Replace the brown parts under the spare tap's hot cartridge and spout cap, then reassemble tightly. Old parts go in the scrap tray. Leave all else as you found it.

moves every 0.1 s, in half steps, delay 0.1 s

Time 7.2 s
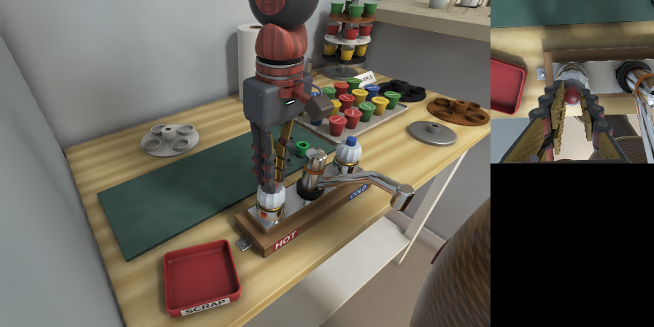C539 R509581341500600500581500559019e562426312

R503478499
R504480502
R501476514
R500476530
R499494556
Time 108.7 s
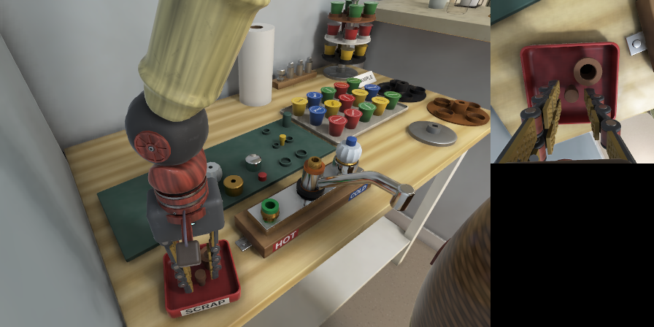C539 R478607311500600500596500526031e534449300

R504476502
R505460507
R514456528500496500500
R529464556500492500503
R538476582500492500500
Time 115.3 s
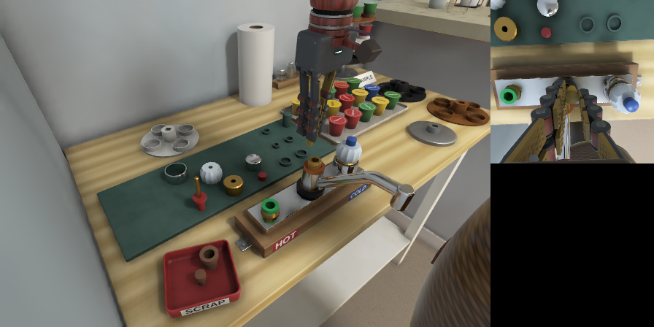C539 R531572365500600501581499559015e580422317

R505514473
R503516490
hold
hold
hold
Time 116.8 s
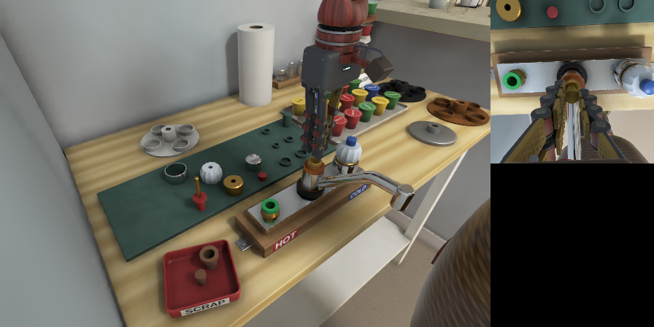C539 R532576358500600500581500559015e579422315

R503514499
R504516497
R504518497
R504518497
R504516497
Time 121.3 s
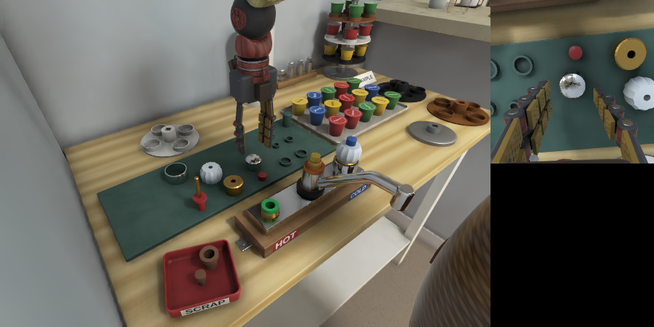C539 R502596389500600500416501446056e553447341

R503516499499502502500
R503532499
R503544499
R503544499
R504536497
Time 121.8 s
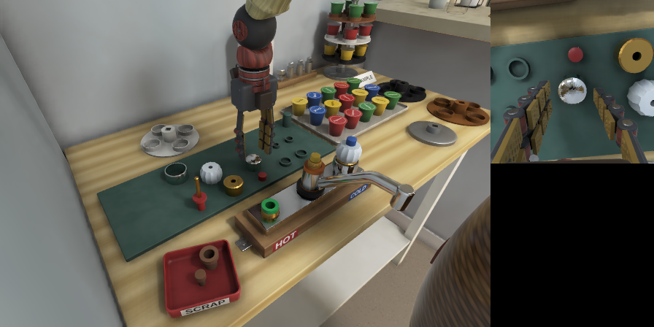C539 R502602389500600500415500447056e551451343

R503522499
R505510498
hold
R503496499499500502500
R503496499499500502478
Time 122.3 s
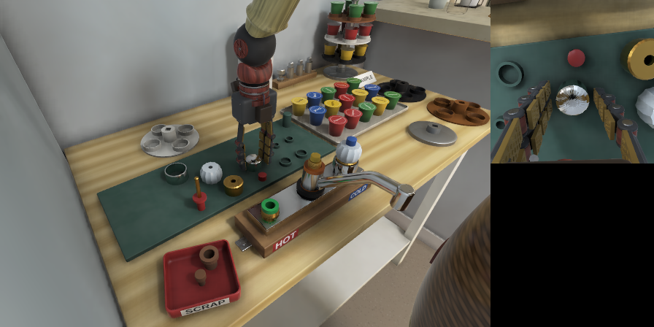C539 R502608389500600500415500447056e549455344

hold
hold
hold
hold
hold
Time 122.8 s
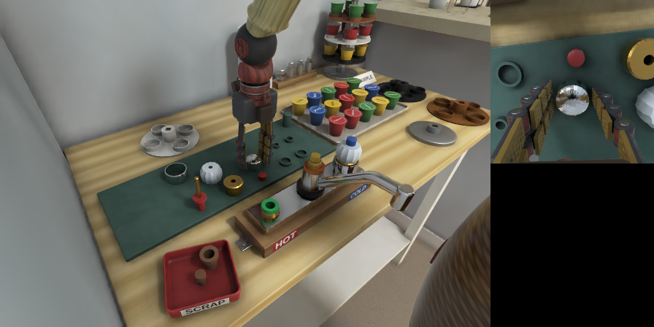C539 R502608389499600500415499447048e550455345

hold
hold
hold
hold
hold
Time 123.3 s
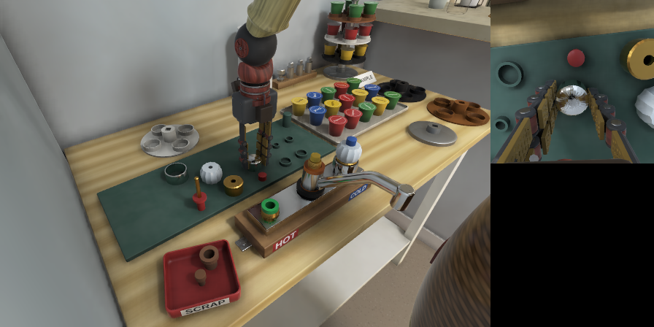C539 R502608389499600500415499447039e550455345

hold
R503478499
R505456498501500498500
R513430489
R525418475
R539412462500498500500
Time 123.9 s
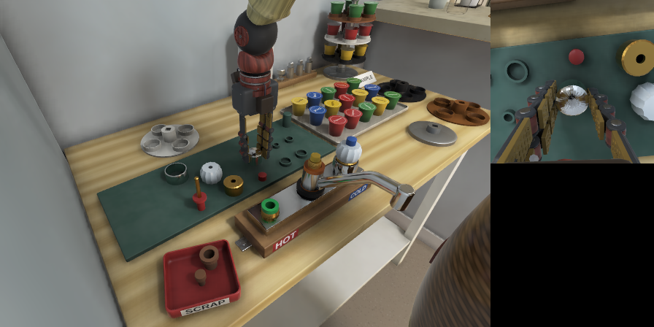C539 R503601388500600500415500447039e552450342

R551418450
R559428441
R562436435
R564442435
R564442435498498499500
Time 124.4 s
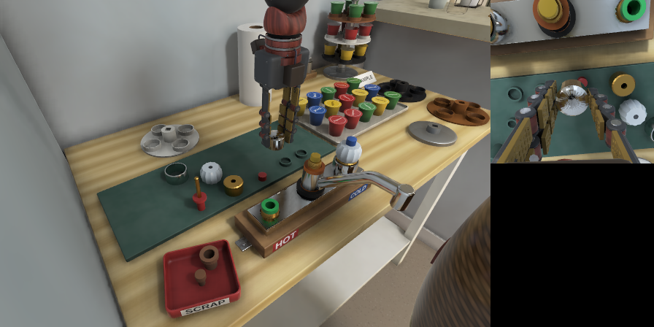C539 R516581375499600501416500446039e566432328

R562448435
R560458439
R549482451
R533506468
R516522483
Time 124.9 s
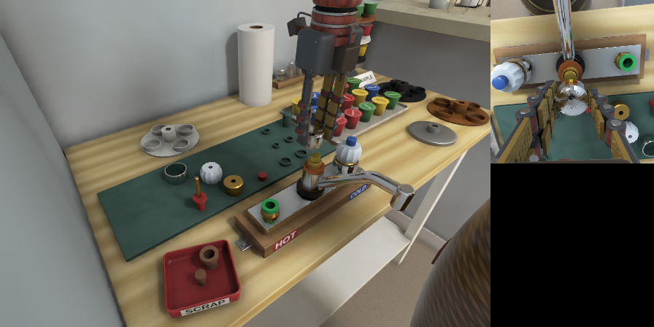C539 R531570359499600501416500445039e581420314

R506526494498498499500
R503520499
R504514500
hold
hold
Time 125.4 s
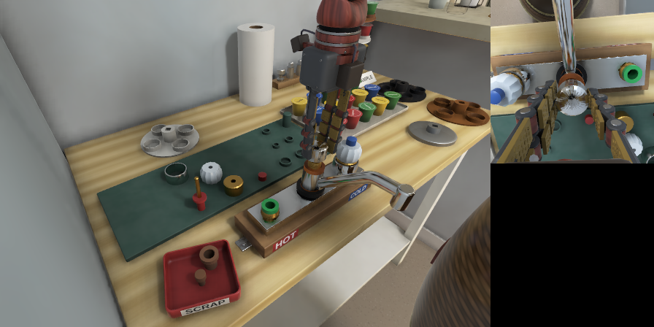C539 R532576358500600500417500445039e579423315

hold
R503498499
hold
hold
R503498499
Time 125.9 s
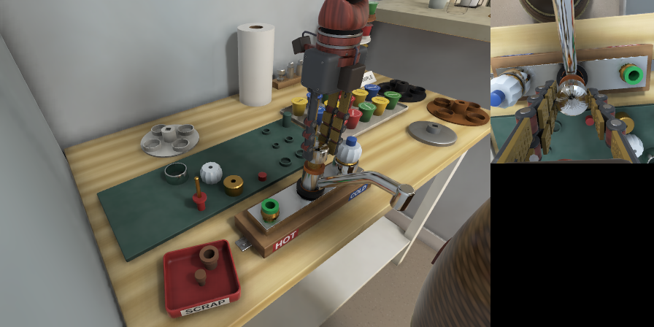C539 R532577357500600500417500445039e579423316

R503502499
R503506499
R502506501
R503506499
R503506499
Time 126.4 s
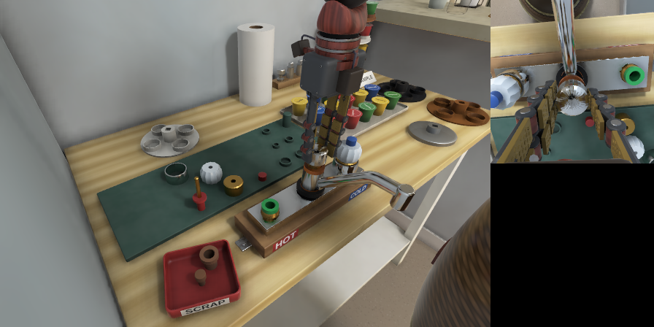C539 R532578357500600500417500445039e578424316

R504506497
R504504500
R504504497
hold
R503498499
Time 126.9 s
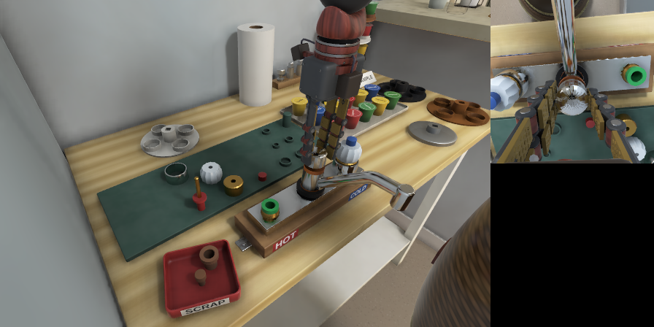C539 R532580357500600500417500445039e577424317

hold
hold
hold
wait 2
R504498497500546500500
R504500497500592500500
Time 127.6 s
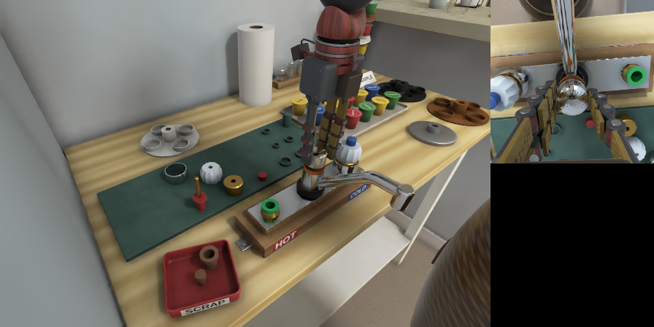C539 R532580357500600500415500447039e577424317

R502500496500612500500
R502500496500614500500
R502500496497616501500
R502500496497616501500
R503500499499614502500
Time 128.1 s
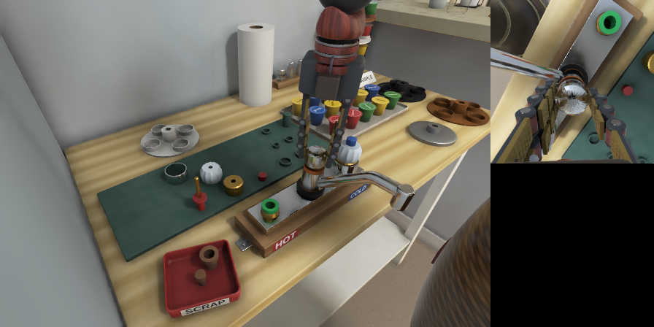C539 R532580358500600500410500544039e577424317

R503500499500614500500
R503498499500616500500
R503498499499616502500
R503498499499614502500
R503498499499614502500
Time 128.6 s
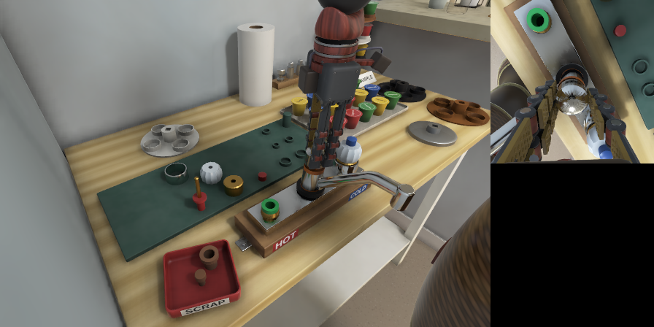C539 R532580358500600500492500600039e576424317

R503498499499614502500
R503498499499614502500
R503498499499614502500
R503498499499614502500
R504498500499614502500
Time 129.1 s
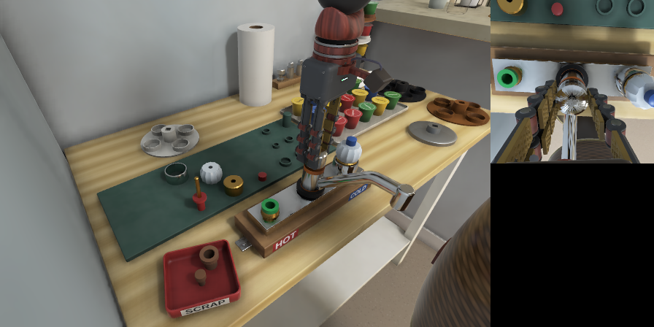C539 R532580358500600500582500558039e576424317

R504498500499614502500
R505498498499616502500
R505498498499616502500
R505498498499614502500
R505498498499614502500
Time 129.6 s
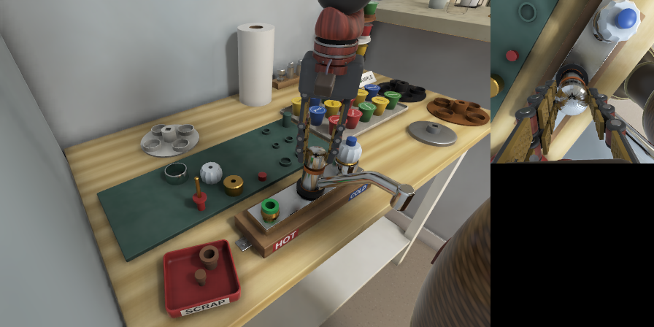C539 R532580358500600500591500459039e576424318

R505498498501614503500
R505498498502614501500
R504498497500614500500
R504498497500614500500
R505498496500614500500
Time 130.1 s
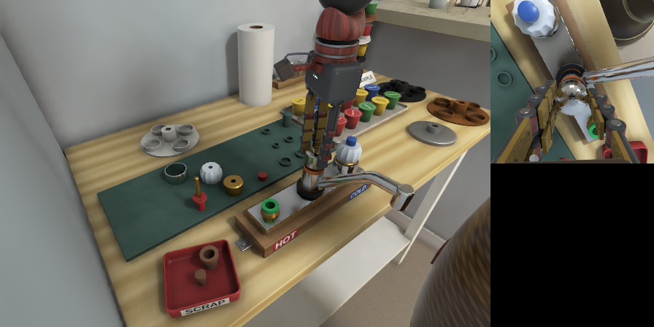C539 R532580358500600500511500401039e576424318

R505498496500606500500
R504498497500568500500
R504498497500526500500
hold
hold
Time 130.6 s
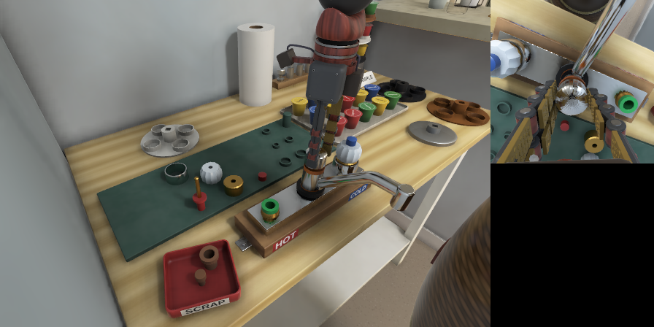C539 R532580358500600500452500412039e576424318

R504498497500500500510
hold
hold
hold
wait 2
R504496502500492500500
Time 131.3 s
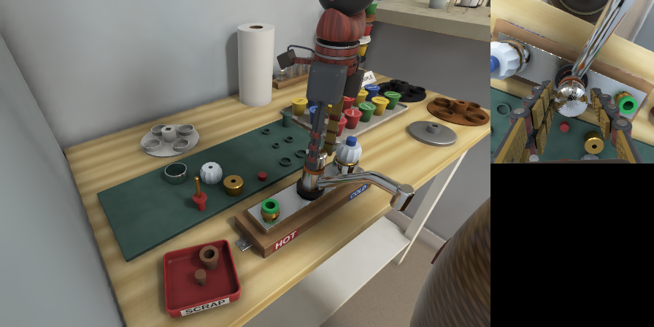C539 R532580357500600500452500412049e576424317

R504496502500454500500
R503496499500412500500
R503496499500390500500
R503496499500386500500
R503496499499386502500
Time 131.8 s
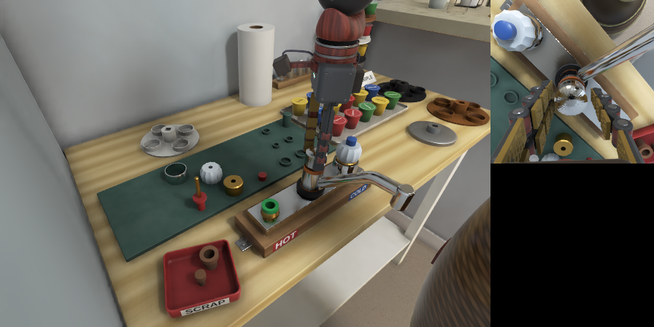C539 R532580357500600500502500400049e576424317

R503498499499386502500
R504498500502386501500
R504496500502384501500
R503496499500386500500
R502496501500386500500
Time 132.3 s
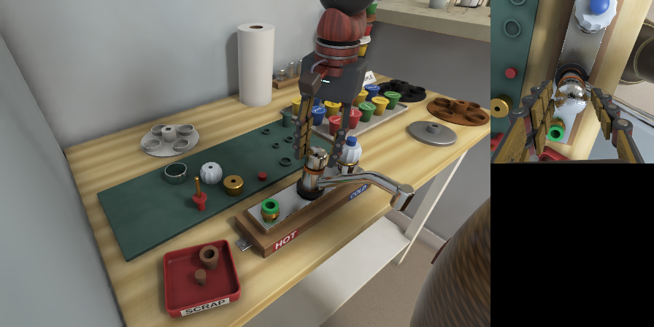C539 R532580357500600500587500451049e577424317

R502498501500386500500
R502496501500386500500
R503496499500386500500
R503496499502386501500
R504498500502386501500
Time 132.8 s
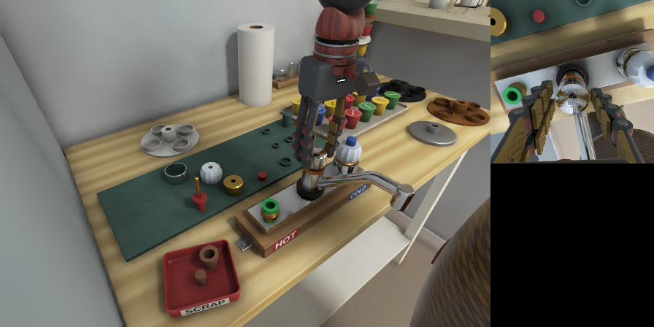C539 R532580357500600500581500559049e577424317

R504498500500386500500
R503496499500386500500
R503496499500386500500
R503496499502386501500
R503498499502386501500
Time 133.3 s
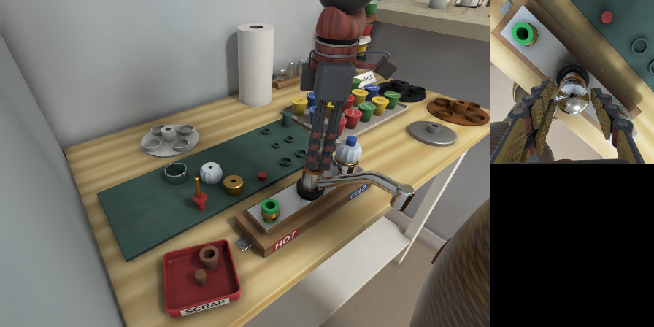C539 R532580357500600499501501600049e577424318

R503498499500386500500
R504498500500386500500
R504496500502386501500
R503496499502386501500
R503496499500386500500
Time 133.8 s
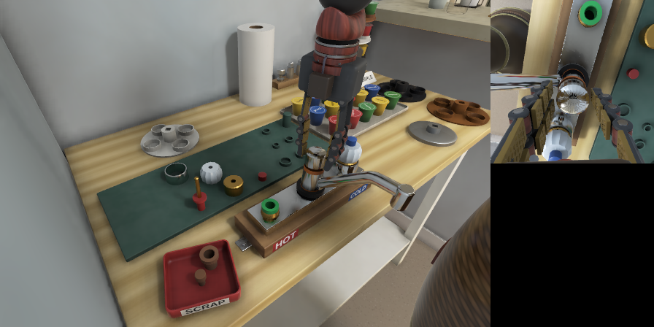C539 R532580358500600500415500552049e577424317

R503498499500386500500
R503498499500386500500
R503496499502392501500
R503496499502432501500
R504496500500474500500
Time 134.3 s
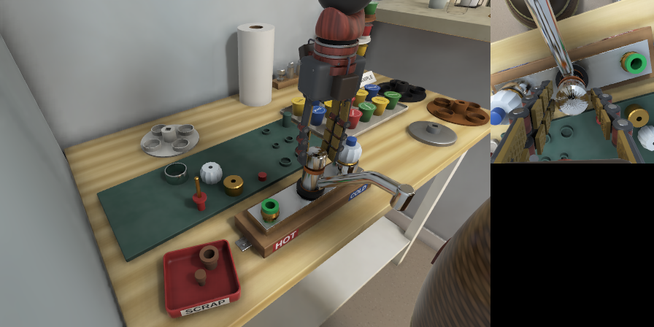C539 R532580358500600500411500455049e577424317

hold
R503498499500500500485
R503498499
hold
hold
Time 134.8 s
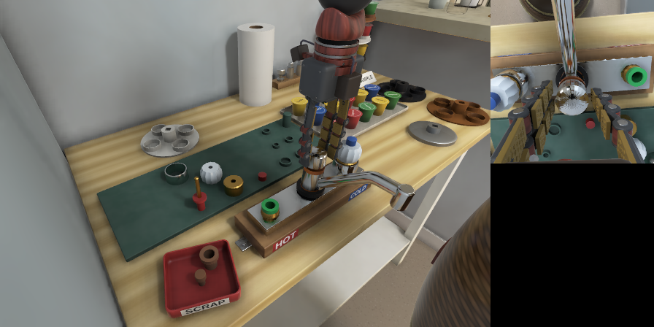C539 R532580357500600500417500445049e576424317

hold
hold
hold
hold
hold
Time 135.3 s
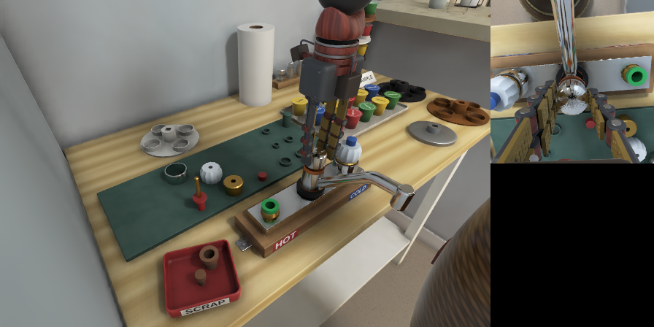C539 R532580357500600500417500445039e577424317

hold
R503496499500508500500
R503498499500546500500
R503498499499588502500
R504498500499610502500
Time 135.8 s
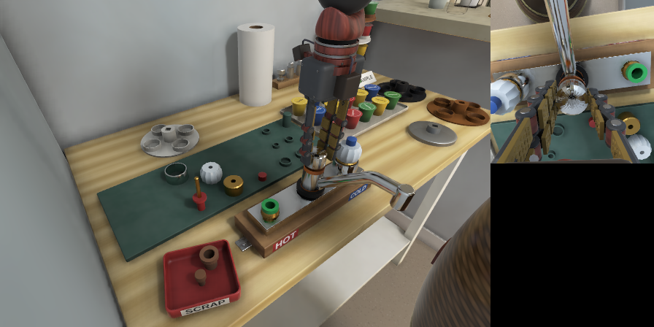C539 R532580357500600500410500456039e576424317

R504498500500614500500
R504498500500614500500
R504498500499614502500
R505498498499614502500
R505498498500614500500
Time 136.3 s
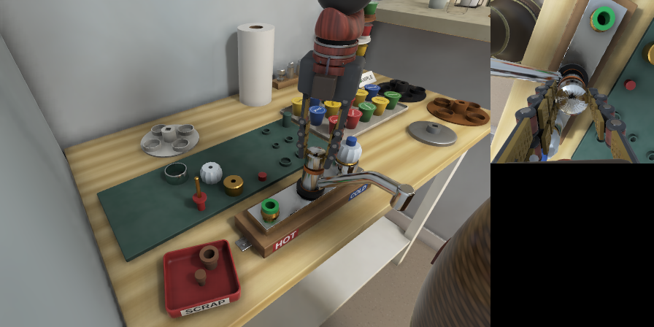C539 R532580358500600500415500553039e576424318

R505498498500614500500
R505498498500614500500
R505498498500614500500
R505498498500614500500
R505498498500614500500
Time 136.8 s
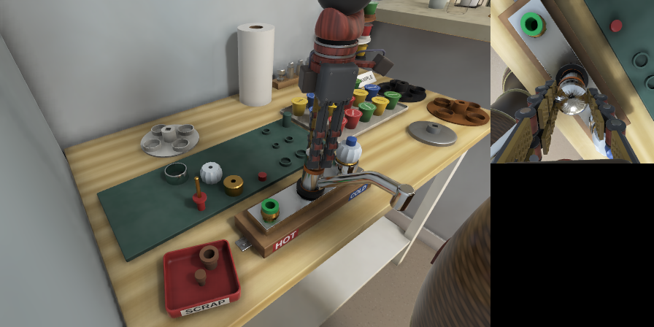C539 R532580358500600500502500600039e576424318

R505498496500614500500
R505498496499614502500
R505498496499614502500
R504498497500614500500
R504498497497614501500
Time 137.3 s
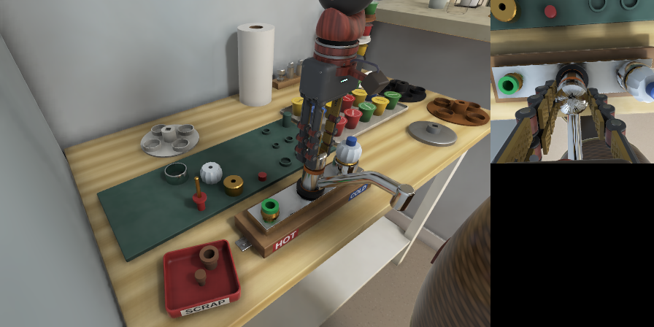C539 R532580358500600501587500549039e577424317

R504498497497614501500
R504498497499614502500
R502498496499614502500
R502498496499614502500
R502498496499614502500
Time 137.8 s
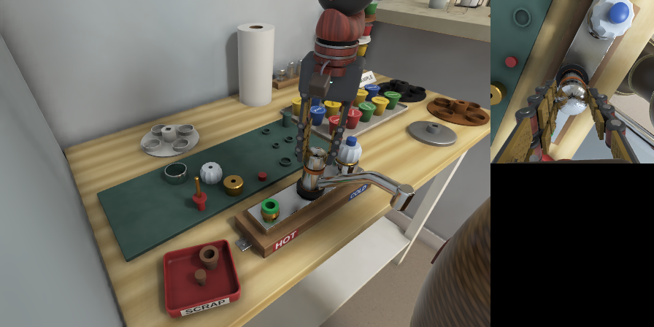C539 R532580358500600500587500450039e576424318

R502498496499614502500
R502498496499614502500
R503498499499614502500
R503498499499614502500
R503498499500608500500
